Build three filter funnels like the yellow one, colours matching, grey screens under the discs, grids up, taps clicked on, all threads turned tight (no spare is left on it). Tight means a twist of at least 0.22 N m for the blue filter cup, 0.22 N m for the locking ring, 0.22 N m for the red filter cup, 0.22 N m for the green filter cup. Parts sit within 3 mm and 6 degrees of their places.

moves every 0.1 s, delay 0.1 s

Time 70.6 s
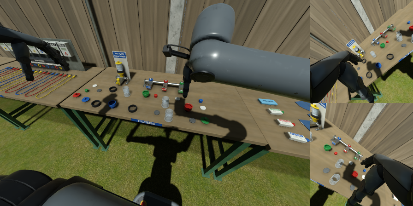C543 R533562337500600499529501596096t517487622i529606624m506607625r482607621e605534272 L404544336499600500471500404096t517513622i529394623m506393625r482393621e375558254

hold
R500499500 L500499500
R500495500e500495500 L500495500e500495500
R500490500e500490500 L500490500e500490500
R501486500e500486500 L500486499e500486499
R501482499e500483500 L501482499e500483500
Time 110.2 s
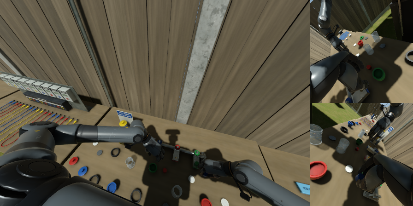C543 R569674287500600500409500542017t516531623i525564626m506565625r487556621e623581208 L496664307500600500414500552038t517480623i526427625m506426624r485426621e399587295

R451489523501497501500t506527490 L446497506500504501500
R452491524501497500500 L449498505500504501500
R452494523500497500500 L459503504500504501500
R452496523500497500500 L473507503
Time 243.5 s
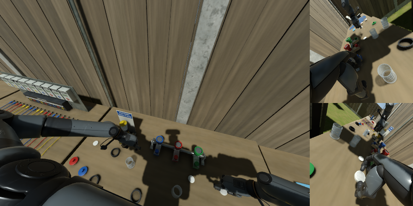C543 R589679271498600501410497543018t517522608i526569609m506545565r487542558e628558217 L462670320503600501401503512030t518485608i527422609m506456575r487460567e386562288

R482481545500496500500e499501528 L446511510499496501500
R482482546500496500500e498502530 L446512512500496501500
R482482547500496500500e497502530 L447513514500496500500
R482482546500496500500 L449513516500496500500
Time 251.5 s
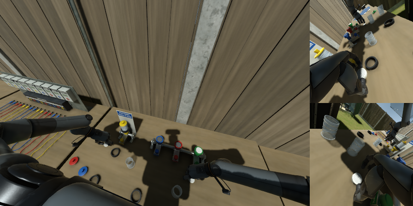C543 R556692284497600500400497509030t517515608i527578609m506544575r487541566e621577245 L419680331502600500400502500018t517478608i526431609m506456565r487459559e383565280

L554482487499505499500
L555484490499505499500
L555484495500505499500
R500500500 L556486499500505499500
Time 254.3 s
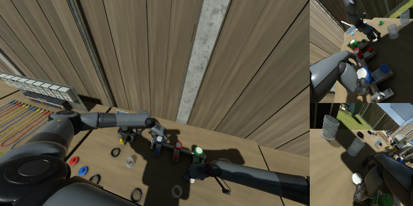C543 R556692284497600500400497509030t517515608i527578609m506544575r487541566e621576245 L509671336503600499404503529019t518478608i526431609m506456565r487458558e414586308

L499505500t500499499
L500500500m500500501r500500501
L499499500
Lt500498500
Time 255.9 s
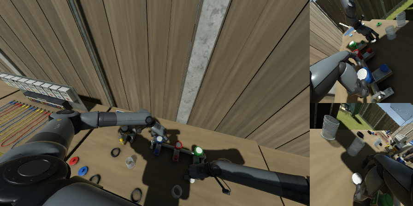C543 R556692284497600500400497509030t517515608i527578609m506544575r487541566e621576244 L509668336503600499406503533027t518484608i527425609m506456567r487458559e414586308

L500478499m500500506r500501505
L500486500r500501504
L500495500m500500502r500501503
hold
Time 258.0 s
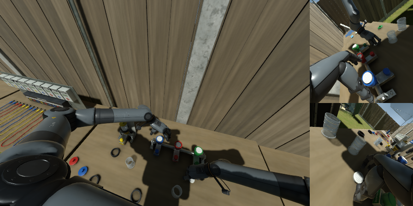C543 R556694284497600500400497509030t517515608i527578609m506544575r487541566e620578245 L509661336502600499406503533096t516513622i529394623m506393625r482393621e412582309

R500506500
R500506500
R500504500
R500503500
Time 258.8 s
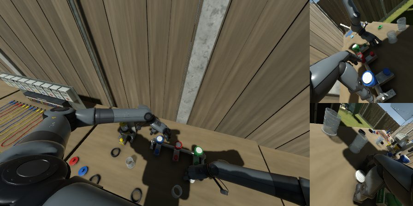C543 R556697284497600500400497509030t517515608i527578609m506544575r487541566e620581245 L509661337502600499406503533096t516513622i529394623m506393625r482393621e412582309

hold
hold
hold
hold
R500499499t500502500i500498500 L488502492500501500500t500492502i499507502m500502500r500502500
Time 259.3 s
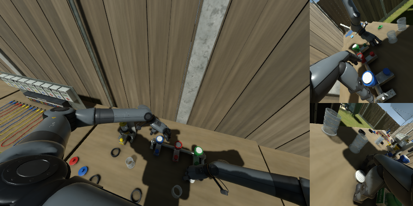C543 R556697284497600500400497509030t517515608i527578609m506544575r487541566e620581245 L509661337502600499406503533096t516513622i529394623m506393625r482393621e412582309

Rt500505500i500495500 L475504483500502500500t500486502i499512502m500508500r501508500
L463506475500503501500t500484501i499515501m500512500r501512500
R499499500t500504500i500495500 L457507471501504501500t500488500i499511500m500512500r501511500
Rt500503500i500495500 L454509469500505501500t500490499i499509499m500512500r501511500
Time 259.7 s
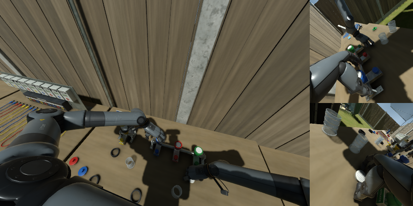C543 R556697284497600500400497509023t517519608i526574609m506544575r487541566e620580244 L497663329502600499407502536076t517498624i528408625m506402625r483403621e404579304

Rt500503500i500495500 L454509469500505501500t500495500i500503500m500512500r501511500
Ri500495500 L455508469500504501500t500497500i500504500m500505500r500504500
Rt500499499i500499499 L455508469500504501500i500503500m500505500r500505500
Rt500501499i500498499m500500498r500500499 L455508469500504501500t500495500i500502500m500499500e482475480
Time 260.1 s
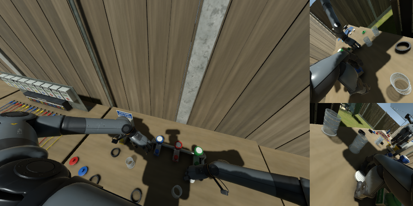C543 R556697284497600500400497509019t517521608i526569609m506544575r487541566e620580245 L478667316501600500409501542060t517491624i527414625m506414625r484413621e392572293

Rt500503499i500497499m500500497r500500497 L458509471500504501500t500499500i500501500m500502500r500502500
Ri500496499m500500497 L468512479500504501500t500498500i500502500r500501500
Rt501503499m500500497r500500497 L481514487t500502500i500501500
R500498500m500500497r500500497 L492509495
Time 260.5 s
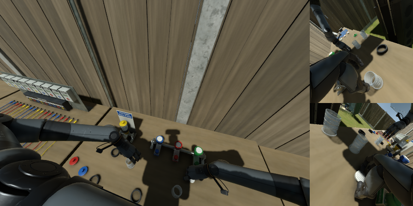C543 R556697284497600500400497509019t517521608i526569609m506544572r487541563e620581245 L462671305501600501412500547056t517489624i527417625m506416625r484416621e386563286

R500494500m500500497
R500489500t500503499i500495498m500500497r500500497 L500500500
R500485500500501500500
R500480501m500500497r500501498
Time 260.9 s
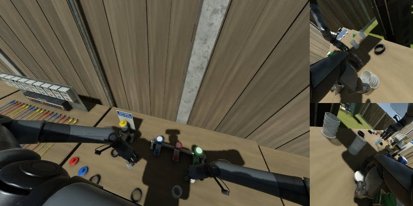C543 R556694284497600500400497509018t518522608i526569609m506544568r487541560e620579244 L461673304500600500412500547057t517490624i527417625m506416625r484416621e385564285

R499475502500502500500
R497470507500503500500
R495468512500504500500e504478503
R492466521500504500500e502479507
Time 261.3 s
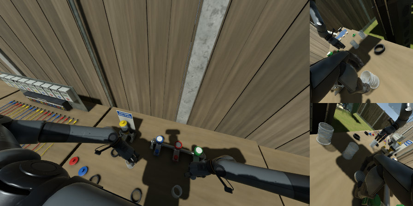C543 R555682286497600501401497513018t517522608i526569609m506544566r487542559e623571243 L461673304500600500412500547057t517490624i527417625m506416625r484416621e385564285

R489467529500504500500
R486470536499504500500
R484474541500505500500
R483481545500505500500
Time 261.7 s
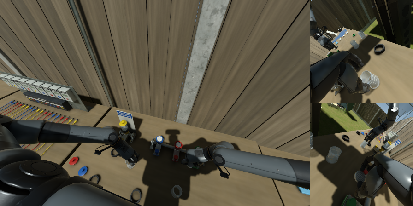C543 R550669300497600500402497519018t517522608i526569609m506544566r487542559e623564247 L461673304500600500412500547057t517490624i527417625m506416625r484416621e385564285

R483488547500505500500
R483496547500505500500e482506531
R484502544500504500500
R488508533500503500500
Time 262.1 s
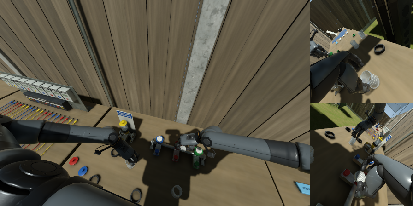C543 R543665319498600500404498526018t517522608i526569609m506544566r487542559e617566259 L461673304500600500412500547057t517490624i527417625m506416625r484416621e385564285

R492510521501503500500
R497507510
hold
hold
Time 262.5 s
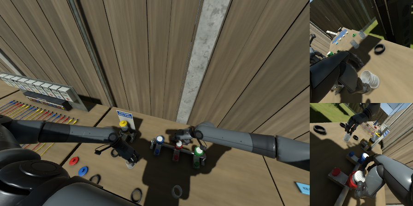C543 R540668327498600500404498530018t517522608i526569609m506544566r487542559e611570266 L461673304500600500412500547057t517490624i527417625m506416625r484416621e385564285

R500500499 L500500500
hold
R500502500
R500504500
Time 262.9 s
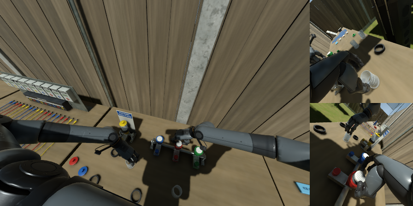C543 R540668327498600501404498530018t517522608i526569609m506544566r487542559e611570266 L461673304500600500412500547057t517490624i527417625m506416625r484416621e385564285

R500505499
R500505499
R500506500
R500505500
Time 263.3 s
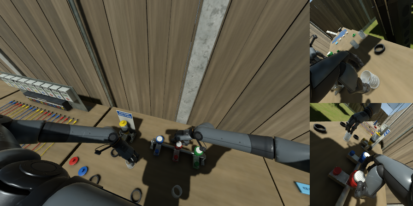C543 R540671327498600501404498529018t517522608i526569609m506544566r487542559e611572266 L461673304500600500412500547057t517490624i527417625m506416625r484416621e385564285

R500504500
R500504500
R500503500
R500500500
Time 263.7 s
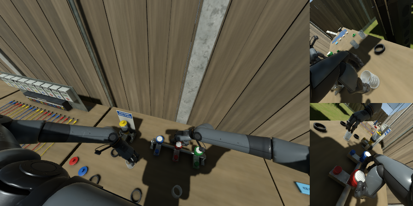C543 R540672327498600501404497529018t517522608i526569609m506544566r487542559e610573266 L461673304500600500412500547057t517490624i527417625m506416625r484416621e385564285

hold
hold
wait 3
Rt501501499i500497499
R500500500500501500500t500501500i500499500
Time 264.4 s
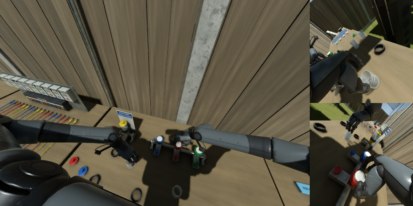C543 R540672327498600501404498529018t517522608i526569609m506544566r487542559e610573266 L461673304500600500412500547057t517490624i527417625m506416625r484416621e385564285

R500500500500502500500t500499500i500501500
R500500500500502500500t500498500i500502500
R500500500500502500500t500497500i500503500
R500498500500502500500t500496500i500505500m500500501r500500501
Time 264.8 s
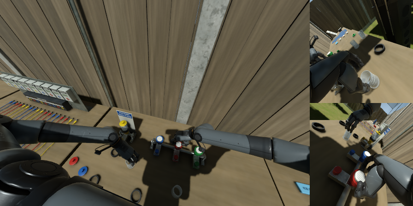C543 R540672327498600501405498531019t517521608i526570609m506544566r487542559e610573266 L461673304500600500412500547057t517490624i527417625m506416625r484416621e385564285

R500490499t500491504i501509503m500499505r500499504
R500482499t500493503m500500506r500499505
R500477500m500500506r500499505
R500478500i500502501m500500504r500500504
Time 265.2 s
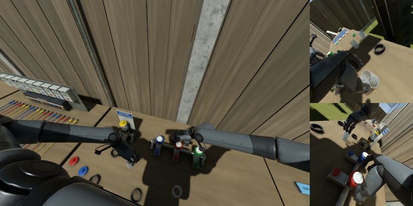C543 R540668327498600501406498533031t517513610i527579612m506543570r487541562e612570265 L461673304500600500412500547057t517490624i527417625m506416625r484416621e385564285

R500486500m500500503r500500503
hold
hold
R500500500m500500501
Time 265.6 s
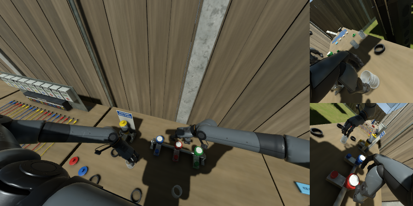C543 R540662327498600501406498533033t517512611i527581612m506544574r487540566e613567264 L461673304500600500412500547057t517490624i527417625m506416625r484416621e385564285

hold
Rt500498503i500503504m500500504r500500501
Rt500492509i501511510m500503520r500498513
Rt500483512i502520511m500524541r500513540
Rt500480508i501518507m500555543r497544552
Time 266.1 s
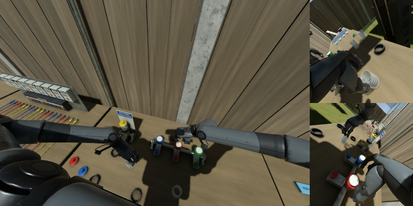C543 R540662327498600501406498533039t517509615i527586618m506543582r487539570e613567264 L461673304500600500412500547057t517490624i527417625m506416625r484416621e385564285

Rt500484502i501509502m500553527r495561539
Ri500505499m500537508r496549514
Rm500517500r498525501
Rm500508499r499512498
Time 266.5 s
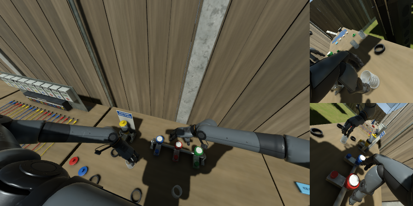C543 R540662327498600501406498533096t517488622i529604624m506599625r483595623e613567264 L461673304500600500412500547057t517490624i527417625m506416625r484416621e385564285

L500501500
L500509500
Rm500501500 L500517499
L500519499
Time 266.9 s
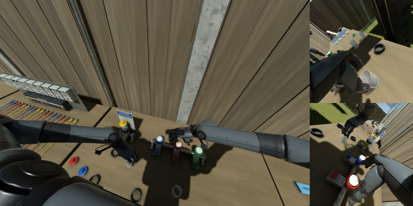C543 R540662327498600501406498533096t517488622i529606624m506607624r482606621e613567264 L461674304500600500412500547057t517490624i527417625m506416625r484416621e385565285

L499517500
L499510499
L500503499
hold
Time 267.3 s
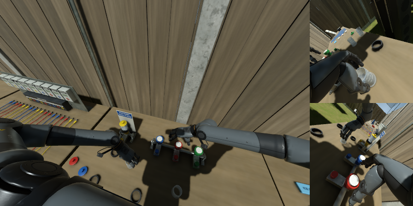C543 R540662327498600501406498533096t517487622i529606624m506607624r482606621e613567264 L461681304500600500412500547057t517490624i527417625m506416625r484416621e387570286

hold
R497502486500495500500t500502501i500497501m500497500r500498500 L500501500t500497500i500503500m500503500r500503500
R495504471500489500500t500507502i499492501m500491500r501492500e504498495 Lt500492500i499508500m500508500r501508500
R494505460500485499500t500512502i499488501m500488500r501489500 Lt500488500i499512500m500512500r501512500
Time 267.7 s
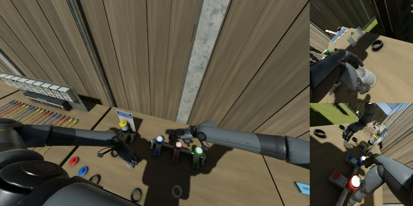C543 R539663323498600501404498528096t517488622i529603624m506605624r482605621e614567263 L461681304500600500412500547054t517489624i527419625m506418625r484418621e387570286

R494505456500483499500t500513501i499490500m500488500r501489500 Lt500493500i499507500m500508500r501507500
R492507454499482500500m500488500r501489500 Li500502500m500501500r500505500
R492507454499481500500i499494499m500488500r501489500 Lt501493499i500502499m500500499
R492506454500481499500i499492499m500495500r500496500e503500495 Lt501490498i500504499
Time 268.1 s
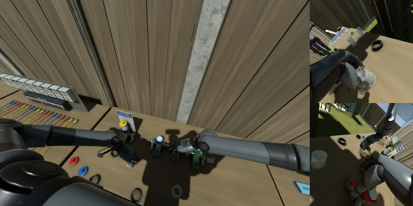C543 R536665305498600500400498503071t517503626i528591625m506590624r484590621e616567260 L461681304500600500412500547042t516483624i526425625m506424625r485427621e387570286

R493506453500482499500t500503498i500497499m500496500r500496500e502500496 Lm500502499
R493506454499482499500i500501500m500499500r500497500e502500497 Lt501491499i499507499m500505499r500503500
R492507453499482499500i500498500m500497500e500503499 L500498500
R492506454500482500500i500497500m500499500e500503499 L500491500
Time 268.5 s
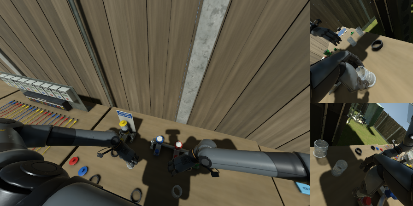C543 R533667285499600500403499476063t517506624i527587625m506584624r484584621e618567257 L461681304500600500412500547040t517481623i526425625m506424624r485430621e387570286

R493507457500483500500t500501500i500499500 L502482501
R495510468500486499500t500506500i500498500m500499500 L509474505500499500500
R496513479500490499500t500503500i500499500m500501500 L517468511500498500500
R499509490499495500500t500503500i500498500m500499500 L526467517500496500500
